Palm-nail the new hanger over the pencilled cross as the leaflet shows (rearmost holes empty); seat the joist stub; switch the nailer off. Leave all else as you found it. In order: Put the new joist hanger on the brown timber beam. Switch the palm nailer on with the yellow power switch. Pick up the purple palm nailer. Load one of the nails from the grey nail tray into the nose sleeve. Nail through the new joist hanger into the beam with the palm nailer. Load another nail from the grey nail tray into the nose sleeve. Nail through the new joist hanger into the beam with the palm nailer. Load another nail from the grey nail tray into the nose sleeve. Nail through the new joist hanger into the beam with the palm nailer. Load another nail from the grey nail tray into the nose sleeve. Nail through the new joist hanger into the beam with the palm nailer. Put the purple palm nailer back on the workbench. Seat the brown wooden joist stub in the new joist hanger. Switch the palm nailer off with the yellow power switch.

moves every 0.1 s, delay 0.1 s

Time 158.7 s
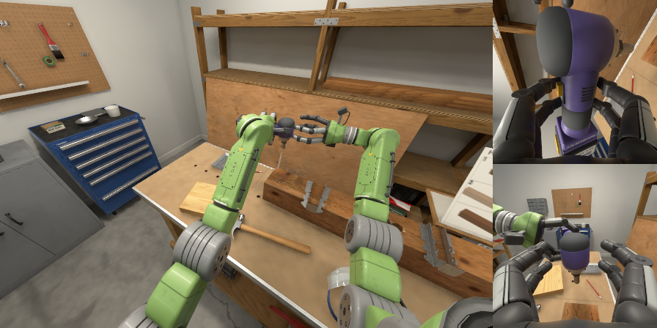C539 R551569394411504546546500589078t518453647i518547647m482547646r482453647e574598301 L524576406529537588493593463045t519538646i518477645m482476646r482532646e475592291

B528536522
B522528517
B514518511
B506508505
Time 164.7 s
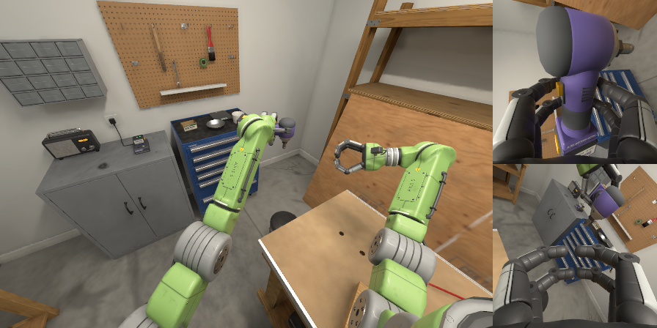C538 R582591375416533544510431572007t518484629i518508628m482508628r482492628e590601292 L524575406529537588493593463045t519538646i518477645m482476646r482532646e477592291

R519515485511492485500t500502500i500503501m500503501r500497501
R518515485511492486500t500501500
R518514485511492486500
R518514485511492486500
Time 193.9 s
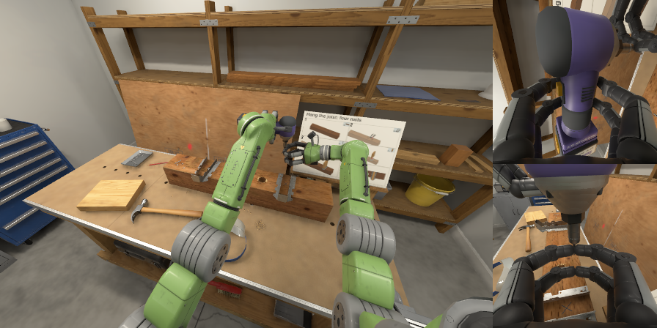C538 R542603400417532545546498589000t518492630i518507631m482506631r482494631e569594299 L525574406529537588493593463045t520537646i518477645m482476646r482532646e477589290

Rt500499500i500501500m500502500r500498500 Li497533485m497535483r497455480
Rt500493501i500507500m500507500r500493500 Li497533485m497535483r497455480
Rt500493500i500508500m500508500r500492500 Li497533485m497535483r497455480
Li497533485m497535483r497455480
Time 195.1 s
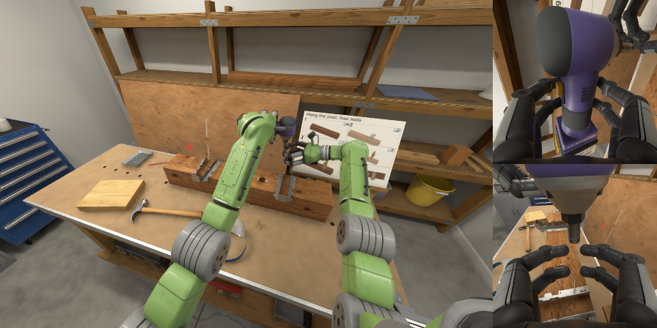C538 R542603400417532545546498589014t518485631i518515631m482515631r482485631e569594299 L525574406529537588493593463045t520537646i518477645m482476646r482532646e477589290

Li497533484m497535483r497455479 B502505504
Lt500470491i497533485m497535483r497455480 B508517512
Li497533485m497535483r497455480 B514532523
Li497533484m497535483r497455479 B519544531
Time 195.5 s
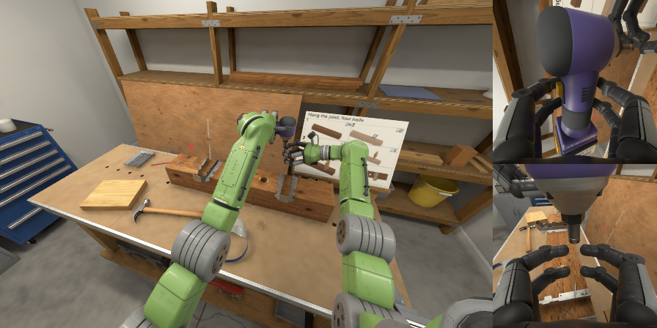C538 R541603400416531545546498589014t518485631i518515631m482515631r482485631e566594300 L524573407529537588492593464045t519538646i518477645m482476646r482532646e474589291

Li497533484m497535483r497455479 B521549535
Li497533484m497535483r498455479 B520547534
R500498496 Li497533485m497535483r498455480 B516538528
Li497533485m497535483r498455480 B511525518
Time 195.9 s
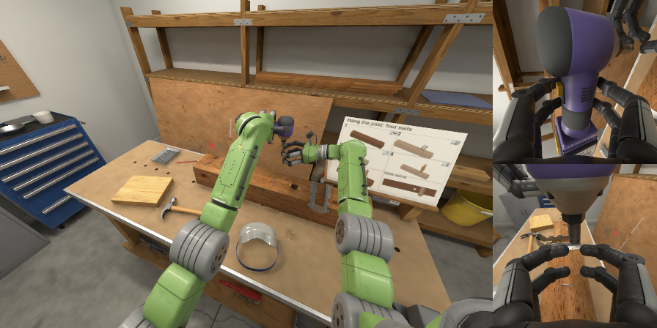C539 R541603400417533544546498589014t518485631i518515631m482515631r482485631e570594297 L523574407529537588493593463045t519537646i518477645m482476646r482532646e478589289

Li497533484m497535483r498455479
Li497533484m497535483r498455479
Li497533485m497535483r498455480
Li497533485m497535483r498455480
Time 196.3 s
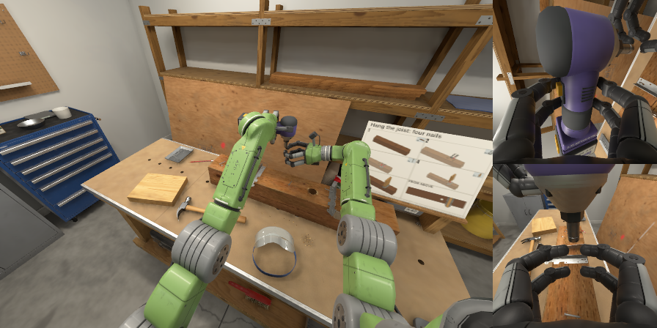C538 R543603399417532545547497588014t518485631i518515631m482515631r482485631e571594298 L526573406529537588493593464045t519537646i518477645m482476646r482532646e479589289

Li497533484m497535483r498455479
Li497533484m498535483r498455479
Li498533485m498535483r498455480
Li498533485m498535483r498455480
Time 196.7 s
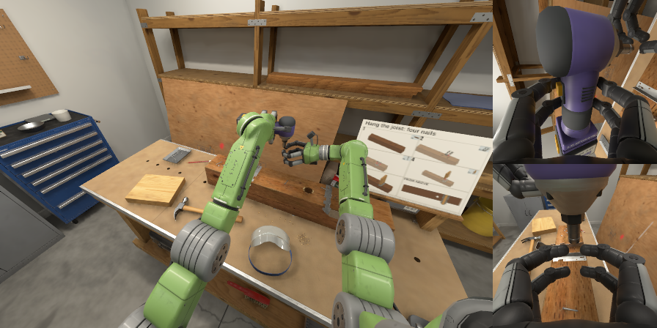C538 R541603400416532545546498589014t518485631i518515631m482515631r482485631e567594299 L524574407529537588492593463045t519537646i518477645m482476646r482532646e475589290

Li498533485m498535483r498455480
Li498533484m498535483r498455479
Rt500502500i500499500m500499500r500501500e500494502 Li498533485m498535483r498455480
R502500496t500502499i500498499m500498499r500502499 Li498533485m498535483r498455480
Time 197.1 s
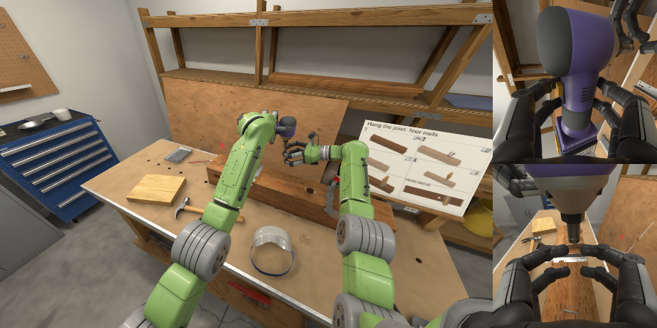C538 R542603400417532545547497588014t518485631i518515631m482515631r482485631e569594299 L525573406529537588492593464045t519537646i518477645m482476646r482532646e477589290

R507502492t500501500i500499500m500499500r500501500 Li498533485m498535483r498455480
R516504487498500496500t500501499i500499499m500498499r500502499 Li498533485m498535483r498455480
R524503485496500492500 Li498533484m498535483r498455479
R525504486493501488500i500499500 Li498533485m498535483r498455480
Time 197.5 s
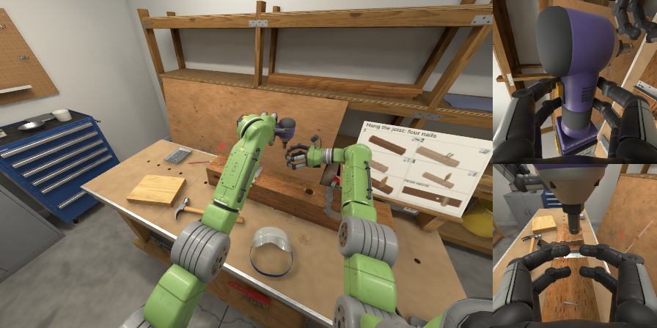C538 R546606398417534545547497588011t518487630i518514630m482514630r482486630e571594297 L524575406529537588493593463045t519537646i518477645m482476646r482532646e477590290

R523504488492501486500t500500501m500500501r500500501 Li498533485m498535483r498455480
R519502490491501484500 Li498533485m498535483r498455480
R517503490490501484500 Li498533485m498535483r498455480
R516502490491501483500 Li498533485m498535483r498455480
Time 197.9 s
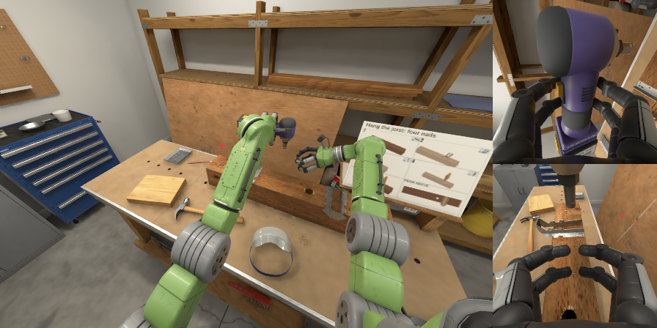C538 R556609394426554541547498588010t518487631i518513630m482513631r482487631e572589297 L525575406529537588492593463045t519537646i518477645m482476646r482532646e476590290

R517503490491500483500 Li498533485m498535483r498455480
R518503490491500483500 Li498533485m498535483r498455480
R518503490491501484500 Li498533485m498535483r498455480
R518503490491501483500 Li498533485m498535483r498455480
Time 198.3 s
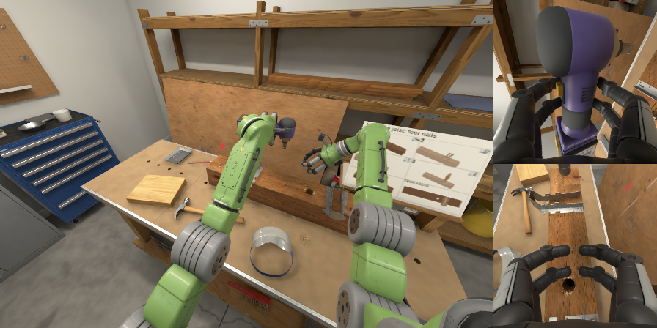C538 R565612390442575533548499588010t518487631i518513630m482513631r482487631e573582299 L525575406529537588493593463045t519537646i518477645m482476646r482532646e477590290

R518503490491501483500 Li498533485m498535483r498455480
R517503490491501483500 Li498533485m498535483r498455480
R517504490490501484500 Li498533485m498535483r498455480
R517504491490501484500 Li498533485m498535483r498455480
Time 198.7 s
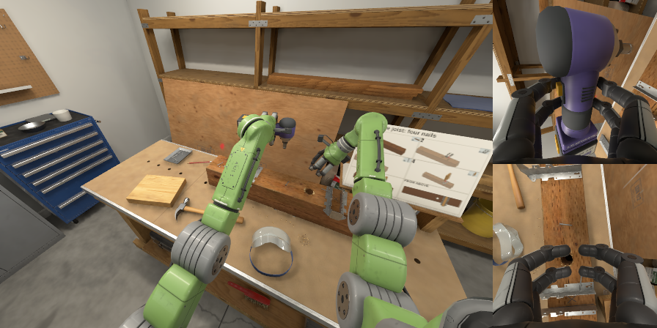C538 R574614387462590522549499587010t518487631i518513630m482513631r482487631e571577302 L525575406529537588493593463045t519537646i518477645m482476646r482532646e476590290

R517503491491501484500 Li498533485m498535483r498455480
R517504490491501483500 Li498533485m498535483r498455480
R517504490491501483500 Li498533485m498535483r498455480
R517504490491501484500 Li498533485m498535483r498455480
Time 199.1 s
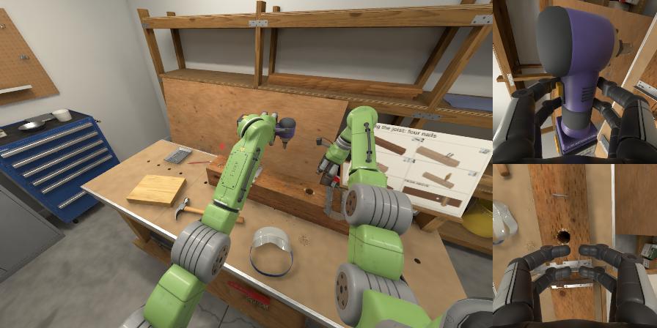C538 R582617383484598509550500587010t518487631i518513630m482513631r482487631e569573305 L525575406529537588493593463045t519537646i518477645m482476646r482532646e477590290

R517505490491501484500 Li498533485m498535483r498455480
R517505490491501483500 Li498533485m498535483r498455480
R517505490491500483500 Li498533485m498535483r498455480
R514511492493500486500 Li498533485m498535483r498455480
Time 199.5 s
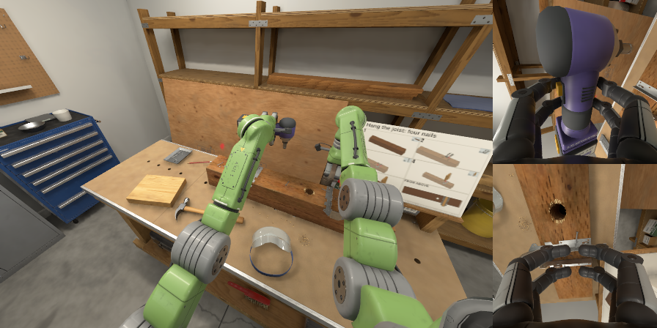C538 R591620380507600496551500586010t518487631i518513630m482513631r482487631e567573309 L525575406529537588493593463045t519537646i518477645m482476646r482532646e477590290

R510522493495500490500 Li498533485m498535483r498455480
R505525494497500494500 Li498533485m498535483r498455480
R501519496 Li498533485m498535483r498455480
R499510497 Li498533485m498535483r498455480
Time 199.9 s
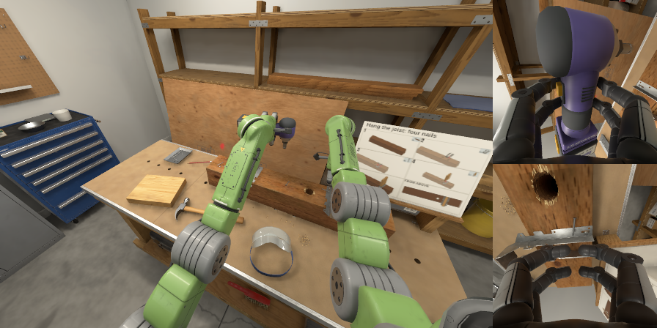C538 R597628378522597487551500586010t518487631i518513630m482513631r482487631e565579311 L525575406529537588493593463045t519537646i518477645m482476646r482532646e477590290

Li498533485m498535483r498455479
R498499497 Li498533485m498535483r498455479
Li498533485m498535483r498455480
Li498533485m498535483r498455480
